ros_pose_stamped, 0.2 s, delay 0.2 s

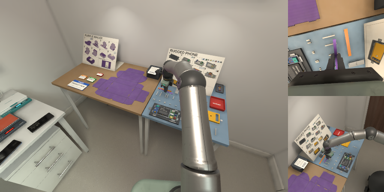R 731 35 55, 9 -4 -100, 88 -46 9, 8. Base. Camera 13 156 691, 71 5 -70, 7 -100 0
pose: {position: {x: 0.7315, y: 0.0347, z: 0.0547}, orientation: {x: 0.853, y: 0.520, z: 0.027, w: 0.037}}
gripper: {position: 0.0080}
base: {forward: 0.0000, left: 0.0000, turn_left: 0.000}

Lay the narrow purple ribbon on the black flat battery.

pose: {position: {x: 0.6450, y: 0.0446, z: 0.0625}, orientation: {x: 0.838, y: 0.545, z: 0.021, w: 0.024}}
gripper: {position: 0.0058}
